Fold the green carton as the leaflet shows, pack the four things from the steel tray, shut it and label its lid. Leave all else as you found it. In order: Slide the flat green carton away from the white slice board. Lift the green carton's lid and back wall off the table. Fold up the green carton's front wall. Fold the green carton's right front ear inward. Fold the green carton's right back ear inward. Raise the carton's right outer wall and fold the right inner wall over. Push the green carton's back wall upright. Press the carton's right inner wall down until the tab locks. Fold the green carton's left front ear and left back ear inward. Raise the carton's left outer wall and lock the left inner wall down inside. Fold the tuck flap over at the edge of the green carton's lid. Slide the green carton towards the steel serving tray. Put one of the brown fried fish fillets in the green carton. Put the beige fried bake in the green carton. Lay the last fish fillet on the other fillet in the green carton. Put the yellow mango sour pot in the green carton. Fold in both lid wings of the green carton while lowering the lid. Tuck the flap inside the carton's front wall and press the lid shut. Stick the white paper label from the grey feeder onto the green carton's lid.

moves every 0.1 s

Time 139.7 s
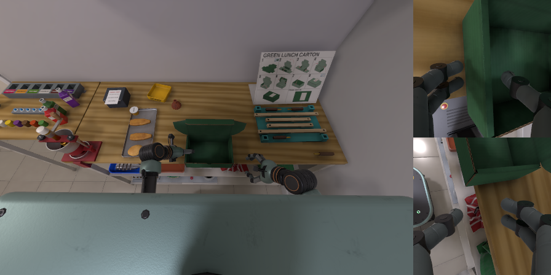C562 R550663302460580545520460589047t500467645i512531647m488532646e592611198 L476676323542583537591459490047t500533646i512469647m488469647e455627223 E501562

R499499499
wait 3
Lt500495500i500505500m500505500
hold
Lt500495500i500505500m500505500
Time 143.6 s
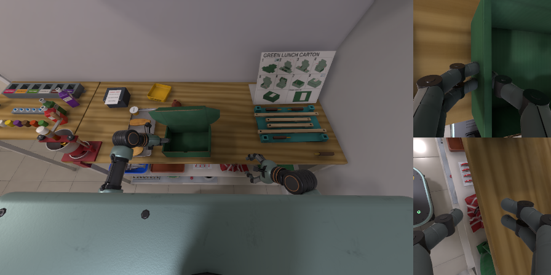C562 R550663301460580545520460589047t500467645i512531647m488532646e592611198 L446673337536585538593464493005t500511645i512490646m488489646e422626235 E501562

L474501513
L482504508501500501500
L492506503
L498506500
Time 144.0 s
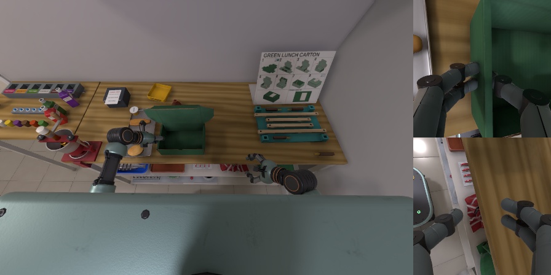C562 R550663301460580545520460589047t500467645i512531647m488532646e592611198 L439675340534586539594465493005t500512645i512490646m488489646e416625238 E501562

L500503499
hold
hold
hold
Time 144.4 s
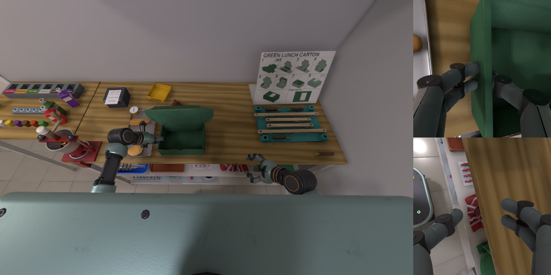C562 R550663301460580545520460589047t500467645i512531647m488532646e592611198 L439676340534585539594466493005t500512645i512490646m488489646e416625238 E501562

hold
L501498499
hold
hold
hold
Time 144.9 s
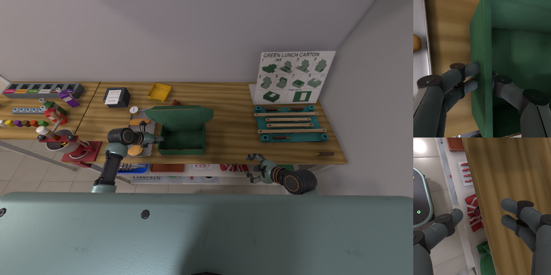C562 R550663301460580545520460589047t500467645i512531647m488532646e592611198 L439675340534586539594466493005t500512645i512490646m488489646e416625238 E501562

L500499499500500500500t500488495i500510496m500511495
L500499498t500499500i500501500m500501500
L500498498t500501500i500498500m500499500
L500495497t500502500i500497500m500497500
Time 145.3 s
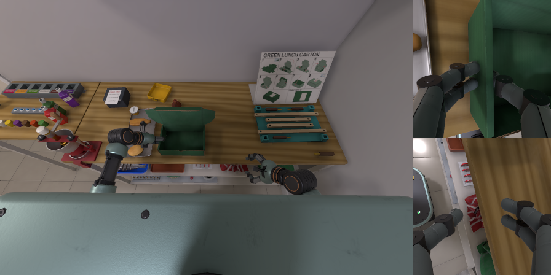C562 R550663301460580545520460589047t500467645i512531647m488532646e592611198 L440675340534586539594466493009t500514646i512489647m488487647e416625238 E501562

L498481490t500503499i500496499m500497499
L497468480t500507499i500492500m500492500
L496466470t500518499i500484500m500483500
L496472462t500520500i500480500m500480500
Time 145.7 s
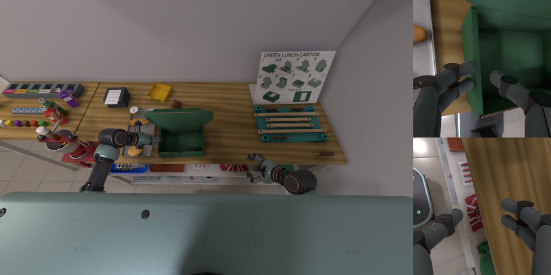C562 R550663301460580545520460589047t500467645i512531647m488532646e592611198 L438665332534586539594466493024t500521645i512481647m488480647e407620231 E501562

L497481457i500484500m500485500
L497488455
L497491454
L498491456
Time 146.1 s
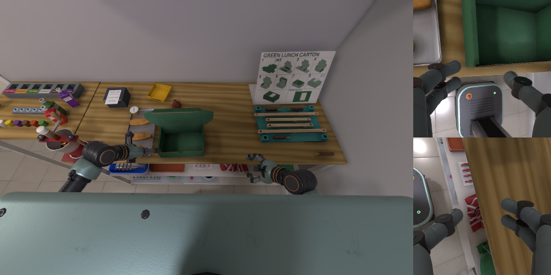C562 R550663302460580545520460589047t500467645i512531647m488532646e592611198 L437659314534586539594466493054t500536645i512466647m488465647e388603218 E501562

L500494473
L501498490
hold
hold
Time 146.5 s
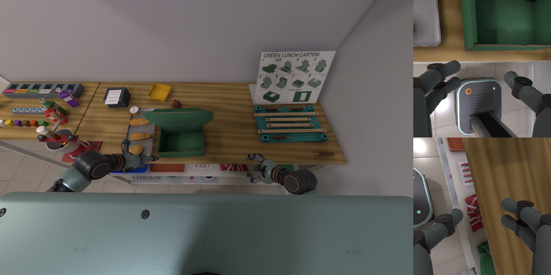C562 R550663302460580545520460589047t500467645i512531647m488532646e592611198 L437657307534585539594465493054t500537645i512465646m488465647e379592216 E501562

hold
L500499500
B499501497
B495505486
